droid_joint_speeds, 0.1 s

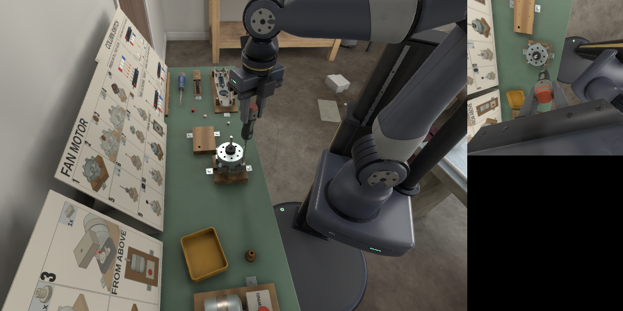R joints 79 4 90 0 85 47, 121 -324 262, 0 0 -100, -81 59 0, 30. Torso joints 442. Base. Camera 592 -210 652, -63 -20 -75, -36 93 5

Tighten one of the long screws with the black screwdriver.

[-0.02, 0.04, -0.04, -0.01, -0.01, 2.28, 0.81, 0.000, 0.000, 0.000, 0.00]
